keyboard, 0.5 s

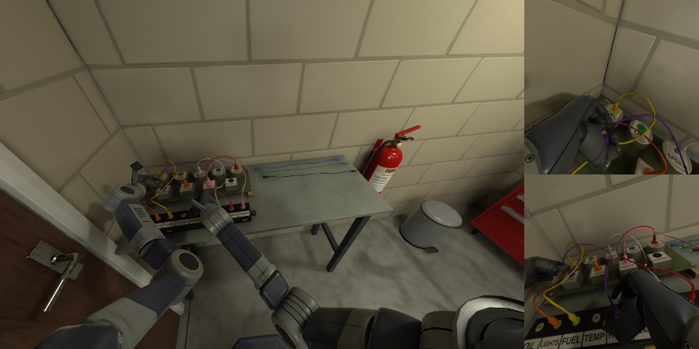R -275 553 431, -76 63 14, 17 0 98, 6, tips 18 31 106, 18 62 108, 6 43 72, -10 40 63, -22 40 57. L -440 527 553, 40 63 67, 86 0 -51, 7, tips 18 -31 106, 18 -63 108, 6 -43 74, -10 -40 66, -21 -39 59. Base. Camera 624, 0 66 75, 100 0 0

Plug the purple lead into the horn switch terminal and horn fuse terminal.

R> x6 thumb 0 5 0 index 1 -4 0 middle 0 1 1 ring 0 0 1 little 1 -1 4 L> r1 x6 thumb 0 -4 0 index 1 5 0
